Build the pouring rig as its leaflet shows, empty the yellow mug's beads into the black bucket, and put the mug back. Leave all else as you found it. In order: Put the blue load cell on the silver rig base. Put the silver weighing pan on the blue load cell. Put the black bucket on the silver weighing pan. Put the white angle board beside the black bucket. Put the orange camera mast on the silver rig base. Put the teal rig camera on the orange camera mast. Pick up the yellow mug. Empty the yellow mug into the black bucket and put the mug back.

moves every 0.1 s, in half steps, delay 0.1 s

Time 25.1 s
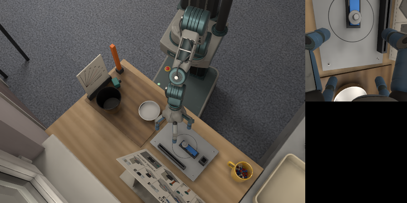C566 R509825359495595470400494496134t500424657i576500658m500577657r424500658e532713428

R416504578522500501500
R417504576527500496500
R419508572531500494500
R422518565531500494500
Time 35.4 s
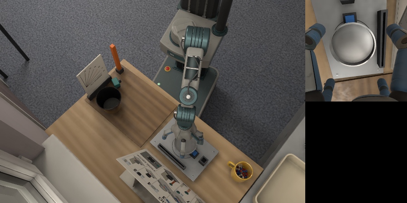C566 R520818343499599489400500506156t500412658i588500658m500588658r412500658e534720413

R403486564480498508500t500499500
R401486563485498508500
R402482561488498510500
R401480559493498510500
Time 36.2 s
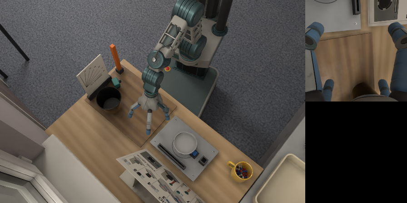C566 R480810368488594469401488503160t500410657i590500658m500589657r410500658e525711436

R399486558504498509500
R400486556505498507500
R400484556505496507500
R400480556505496507500
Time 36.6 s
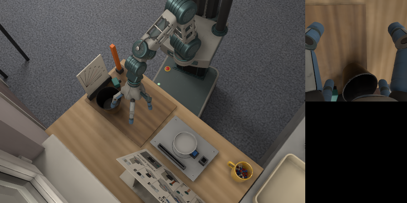C566 R459807380483594472402482500160t500410657i590500658m500589657r410500658e518710440

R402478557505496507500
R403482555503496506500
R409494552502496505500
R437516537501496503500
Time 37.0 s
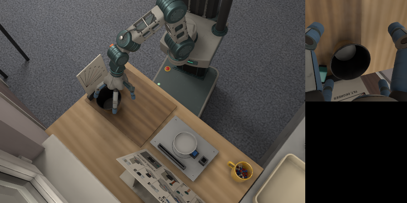C566 R439803392480594474403478496160t500410657i590500658m500589657r410500658e508711442

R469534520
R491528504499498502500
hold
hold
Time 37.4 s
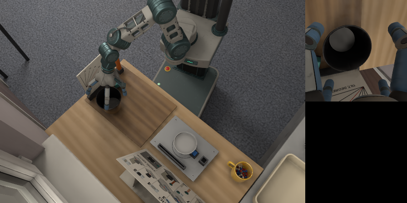C566 R430808397479594474403477493160t500410657i590500658m500589657r410500658e500712442

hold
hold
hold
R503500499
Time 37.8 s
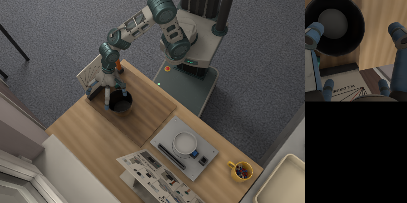C566 R430808397479594473403476493160t500410657i590500658m500589657r410500658e500712442

R518498496501500498500
R535496489502502496500
R553494485501502494500
R560496484
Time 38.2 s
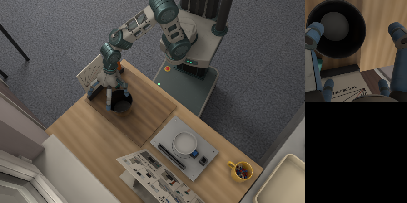C566 R433807396480594474403477494160t500410657i590500658m500589657r410500658e503711442

R550500486499500502500
R538506488499498506500
R519508494
R505504498501500503500
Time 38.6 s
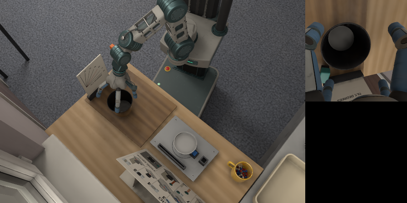C566 R444808393479594474403477494160t500410657i590500658m500589657r410500658e511710442

hold
hold
R500518500
R500540500
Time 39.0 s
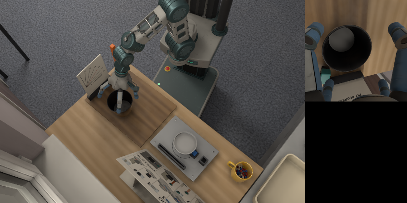C566 R445808393478594474403476494160t500410657i590500658m500589657r410500658e512710442

R500554500
R502558501
R502556501
R502550501
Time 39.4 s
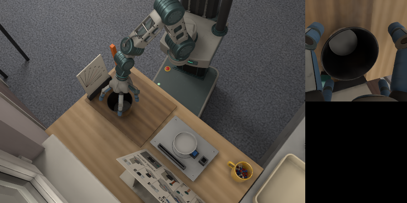C566 R445818393478594474403476494160t500410657i590500658m500589657r410500658e506711439

R500538500
R500528500
R502516501
hold
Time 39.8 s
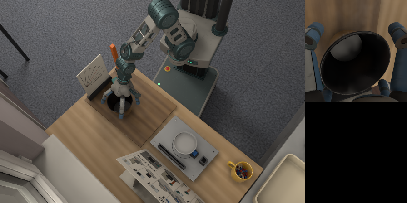C566 R445827393478594474403476494160t500410657i590500658m500589657r410500658e501713436

hold
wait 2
Rt500505500i495500500m500494500r504500500
hold
Rt500505500m500495500r504500500
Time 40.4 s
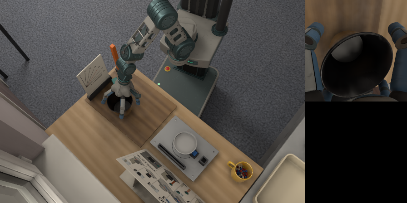C566 R445827393478594474403476494157t500412658i588500658m500588657r411500658e501713436

Rt500505500i496500500m500495500r504500500
Rt500505500i496500500m500495500r504500500
Rt500504500i496500500m500495500r504500500
Rt500504500i496500500m500495500r504500500
Rt500504500i496500500m500495500r504500500
Rt500504500i496500500m500495500
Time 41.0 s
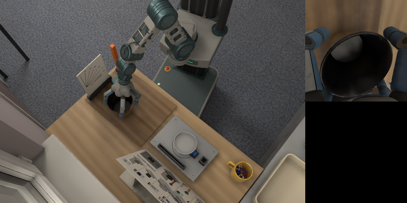C566 R445827393478594474403476494136t500422658i579500658m500577657r420500658e501713436

Rt500504500i496500500m500495500r503500500
Rt500504500i496500500m500495500r503500500
Rt500504500i496500500m500495500r503500500
Rt500505500i496500500m500499500r503500500
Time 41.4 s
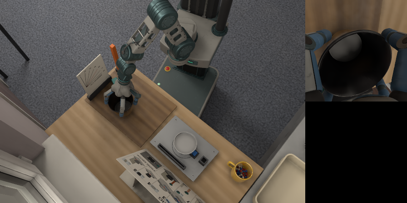C566 R445827393478594474403476494126t500427658i575500658m500573657r424500658e501713436

Rt500505500i502500500m500501501r503500500
Rt500499500r503500500
Rr503500500
Rt500498500m500501500r504500500
hold
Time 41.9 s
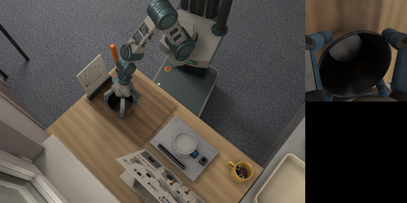C566 R445827393478594474403476494127t500428658i576500658m500574658r429500658e501713436

Rr504500500
Rr504500500
Rr504500500
Rr504500500
Ri501500500r504500500
Rt500506500i492500501m500492501r508500500
Rt500513500i481500501m500482500r517500499
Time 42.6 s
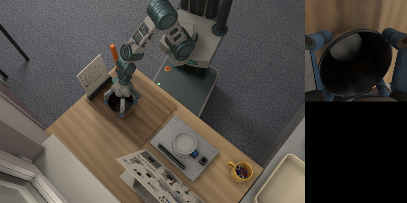C566 R445827393478594474403476494127t500428658i577500658m500574658r433500658e501713436

Rt500517500i472500501m500474500r525500498
Rr525500498
hold
R497494501
R497484501
R500476500
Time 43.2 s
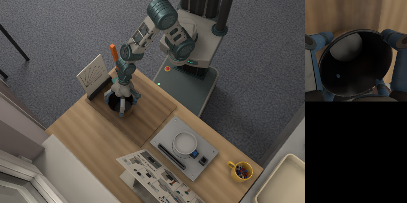C566 R445827393478594474403476494119t500431657i574500658m500570658r435500658e501713436

R502476501
R500482500
R500490500
hold
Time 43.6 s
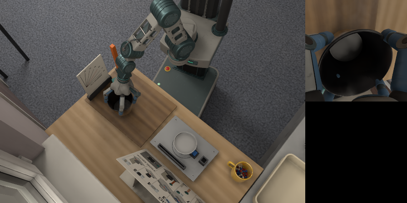C566 R445823393478594474403476494119t500432657i574500658m500570658r435500658e504712438

hold
hold
R511480492500494500500e522498501
R527460483501490498500
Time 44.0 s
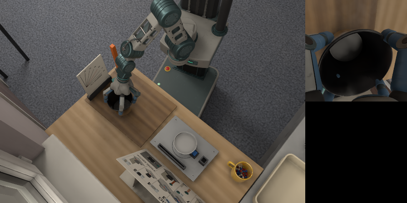C566 R445822393478594474403476493119t500432657i574500658m500570658r435500658e504712438

R555456464501486498500
R576470450503484499500
R588478440501484498500
R596480438501484498500
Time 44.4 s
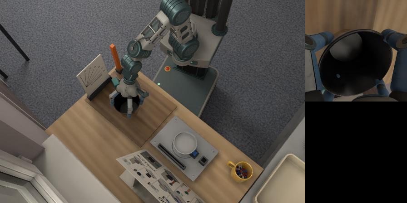C566 R457814384482594473404477483119t500432657i574500658m500570658r435500658e514711439

R594478439499484497500i475499501m499478500r525499498
R593476440499482497500i475499501m499478500r525499498
R591474439499482497500i475499501m499478500r525499498
R593474440499482497500i475499501m498478500r525499498
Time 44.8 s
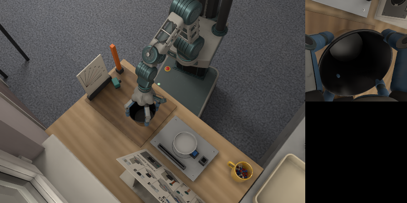C566 R477810372487595471407478472119t500432657i574500658m500570658r435500658e524710438

R594476439496482498500i475499501m498478500r525499498
R594478439496482498500i475499501m498478500r525499498
R594480439498482499500i475499501m498478500r525499498
R594482439500482500500i475499501m498478500r525499498
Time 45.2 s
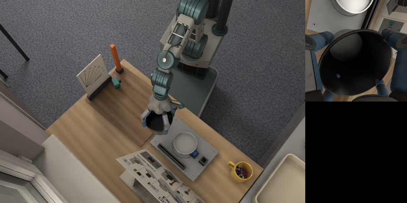C566 R497805359492594468411479460119t500432657i574500658m500570658r435500658e530710437

R594484439500482500500i475499501m498478500r525499498
R594486439500482500500i475498501m498478500r525499498
R590498441499484502500i475498501m498478500r525498498
R580512447499484502500i475498501m498478500r525498498
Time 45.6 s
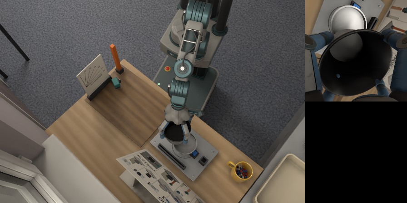C566 R516802346495595468416479449119t500432657i574500658m500570658r435500658e535711432

R552528466499488502500i475498501m498478500r525498498
R522538484500492500500i475498501m498478500r525498498
R504528497500496500500i475498501m498478500r524498498
Ri475498501m498478500r525498498
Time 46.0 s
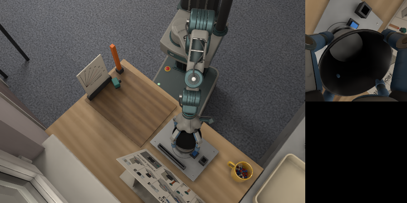C566 R526808340497595468421478443119t500432657i574500658m500570658r435500658e538714425

R499500502i475498501m498478500r525498498
Ri475498501m497478500r525498498
Ri475498501m497478500r525498498
Ri475498501m497478500r525498498
R499500502497500501500i475498501m497478500r525498498
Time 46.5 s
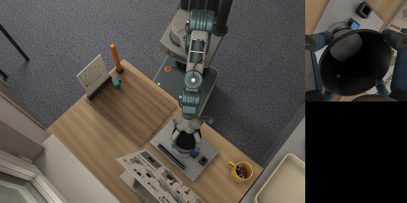C566 R526809340497595468421478443119t500432657i574500658m500570658r435500658e538714424

R499504502496500500500i475498501m497478500r525498498
R500508500i475498501m497478500r525498498
R500512500i475498501m497478500r525498498
R500516500i475498501m497478500r525498498
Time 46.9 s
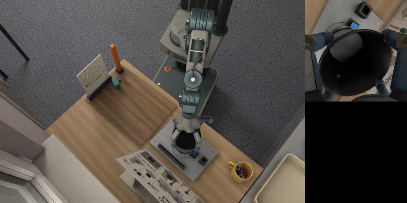C566 R526810340497594466421476443119t500432657i574500658m500570658r435500658e538714425

R499516502i475498501m497478500r525498498
R499516502i475498501m497478500r525498498
R500514500i475497501m497478500r525498498
Ri475497501m497478500r525498498
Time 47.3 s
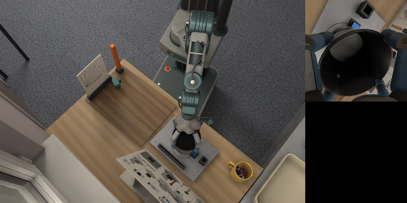C566 R526813340497594466421477443119t500432657i574500658m500570658r435500658e537714423

R500502500i475497501m497478500r525497498
Ri475497501m497478500r525497498
Ri475497501m497478500r525497498
Rt500511500i482498501m497483500r519498499
Rt500504500i494499500m499494500r506499500
Rt500499500i501500500m500501500r499500500
Rt500497500i503500500m500503500r497500500
Rt500495500i504500500m500505500r495500500
Rt500482500i517500500m500517500r478500500
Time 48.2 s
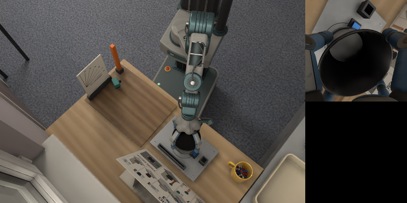C566 R526814340496594466421477443124t500429657i577500657m500572658r433500658e537715423

Ri517500500
Ri511500499m500510499r486500499
Rt500498500i499500500
Ri494500500
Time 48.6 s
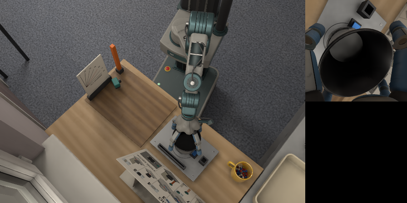C566 R525814340497594466421477443157t500412657i593500658m500588658r413500658e537715422

hold
hold
R500494500
R500476500
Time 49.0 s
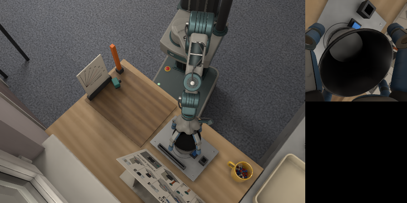C566 R525814340497594466421477443157t500412657i588500658m500588657r413500657e537715422

R500454500
R499436502
R500428500
R498436499
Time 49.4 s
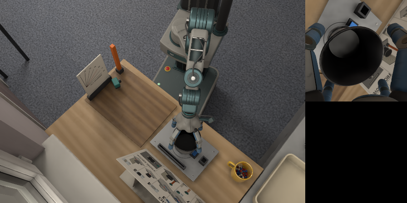C566 R526806340497594466421476443157t500412658i587500658m500588657r413500657e538713426

R500452500
R500474500
hold
hold
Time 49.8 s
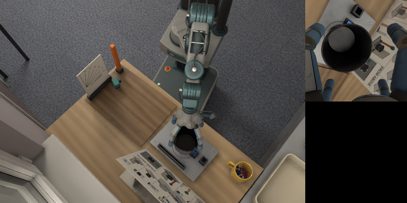C566 R526795340497594466421476443157t500412658i587500658m500588657r413500657e538712430

hold
R489480508500504500500t500512500i488500500m500487500r512500500e506500510
R475462518501508498500
R450458539501512498500t500511500i489500500m500488500r512500500
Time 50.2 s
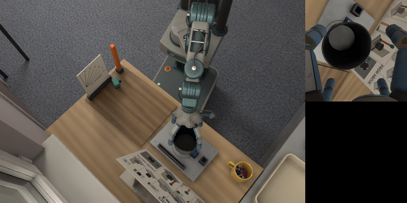C566 R524793341496594466420477445143t500419658i581500658m500581658r419500658e538712431

R426468554501514498500t500511500i489500500m500488500r512500500
R414480563501514498500t500511500i489500500m500488500r512500500
R415486566503512499500t500511500i489500500m500488500r512500500
R415488566504512502500t500511500i489500500m500488500r512500500
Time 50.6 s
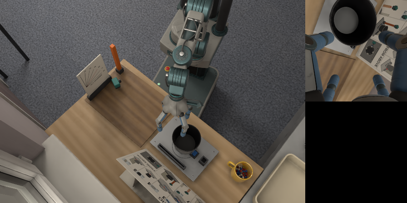C566 R509787352494594467415478453114t500433658i568500658m500567657r433500658e536710439

R414486565504512502500t500511500i489500500m500488500r512500500
R413484567504512502500t500511500i489500500m500488500r512500500
R413482567504512502500t500512500i489500500m500488500r512500500
R414482565504514502500t500512500i488500500m500488500r512500500
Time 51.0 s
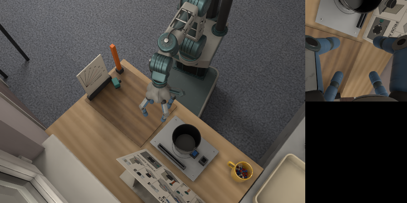C566 R491784366490595469411478459087t500447658i555500658m500553657r447500658e534710447

R414480565504514502500t500513500i488500500m500488500r512500500
R414482565505514503500t500513500i487500500m500488500r513500500
R414482565504512505500t500511500i487500500m500488500r513500500
R414484565503512504500i492500500m500495500r506500500
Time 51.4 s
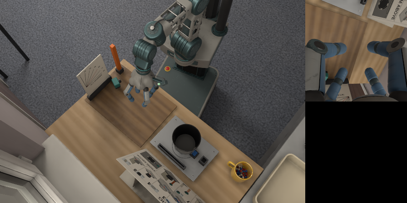C566 R473780380486595472408477468056t500464658i541500658m500539658r462500658e532710450

R414486565503514504500i493500500m500495500r505500500e484500496
R413486567503514504500t500503499i495500499m500496499r504500499e481498492
R415488566502514505500t500501500m500497500r502500500
R414486565500512504500i499500500
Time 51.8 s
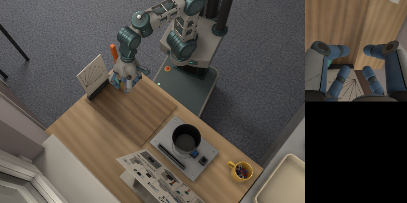C566 R455777394481595475406475476044t500469657i532500658m500532657r469500657e528710450

R414486565497512505500t500499500
R414484568495512504500
R414482568493510505500
R414482568491510504500
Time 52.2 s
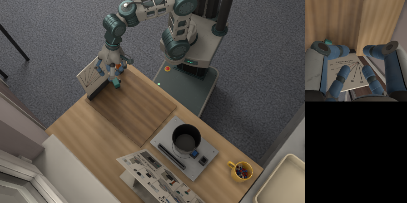C566 R437773408476594474405471484044t500468657i532500658m500531658r469500658e521710450

R416484569488510505500
R419490568484510505500
R426500563481508506500
R447520544484506505500
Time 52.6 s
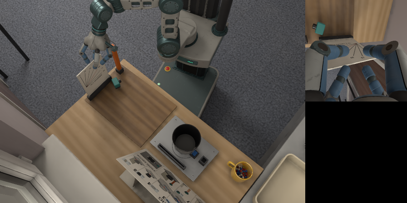C566 R420771422471590468406467494044t500468657i532500658m500531658r469500658e509709452

R474534523486504504500
R494528506
hold
hold
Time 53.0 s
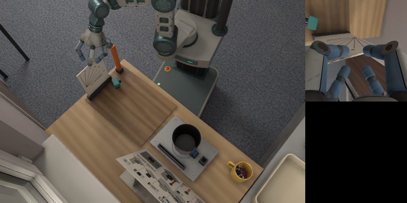C566 R415776426468587462406465499044t500468657i532500658m500531658r469500658e503709454

hold
R500518500
R500534500
R500542500
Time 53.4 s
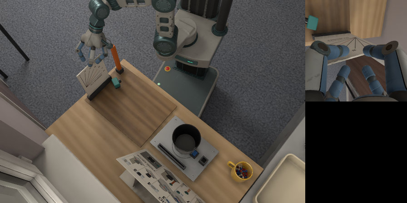C566 R415778426468587462406465498044t500468657i532500658m500531658r469500658e503709454

R502540501
R502534501
R502526501
R500514500
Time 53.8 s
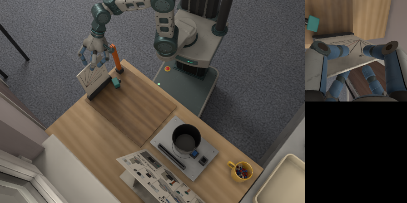C566 R415786426468587462406465498044t500468657i532500658m500531658r469500658e502709454

hold
R500500500
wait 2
Rt500505500i494500500m500495500r506500500
hold
Rt500505500i494500500m500495500r506500500
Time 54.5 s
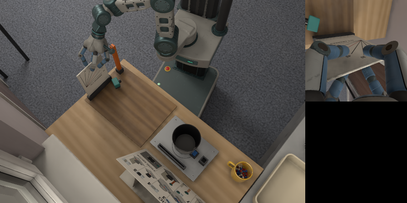C566 R415787426468587462406465499042t500469657i531500658m500530658r470500658e502709454

Rt500505500i494500500m500495500r506500500
Rt500505500i494500500m500495500r506500500
Rt500505500i494500500m500495500r506500500
Rt500505500i494500500m500495500r506500500
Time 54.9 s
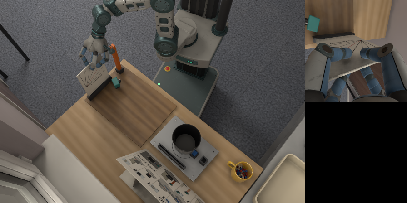C566 R415787426468587462406465499029t500476657i523500658m500524658r477500658e502709454

Rt500505500i494500500m500495500r506500500
Rt500505500i494500500m500495500r506500500
Rt500505500i494500500m500495500r506500500
Rt500505500m500495500r503500500
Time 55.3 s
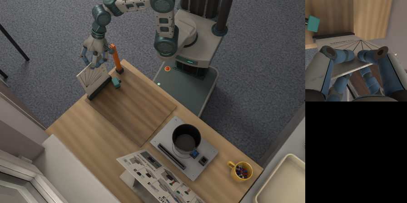C566 R415787426468587462406465499017t500483658i516500658m500518658r484500658e502709454

Rt500501500i499500499m500495500r501500499
Rt500504498i491500496m500494497r509500496
Rt500513492i477500487m500481488r523500487
Rt500522486i466500477m500470478r534500477
Rt500523485i464500473m500467475r536500473
R500490500m500468476
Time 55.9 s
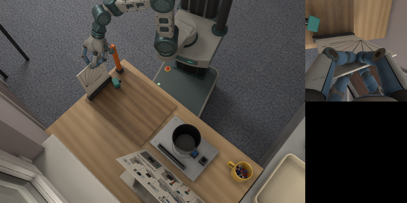C566 R415787426468587462406465498007t500487656i513500658m500513657r487500658e502709454

R500476500
R500464500r535500474
R502456501
R501458503
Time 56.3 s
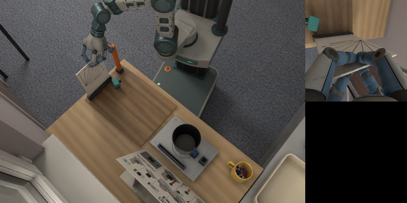C566 R415783426468587462406465498006t500488656i512500657m500512656r488500657e503709454

R500462500
R498474499
R500488500
hold
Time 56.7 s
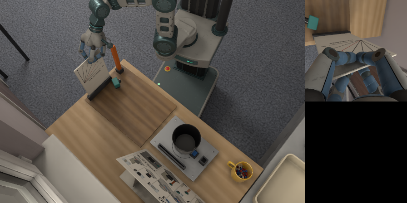C566 R415776426468587462406465499006t500488656i512500657m500512656r488500657e504709454

hold
R506482494506492501500
R514468482512486502500
R533464459519478503500
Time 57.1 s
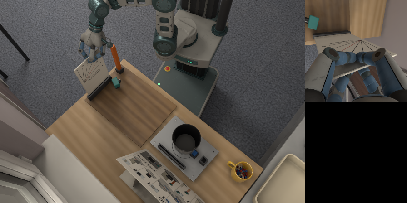C566 R415774426469587463406465496006t500488656i512500657m500512656r488500657e504709454

R553472438523472503500
R571482422523470503500
R578492417519470503500
R579496415517470502500
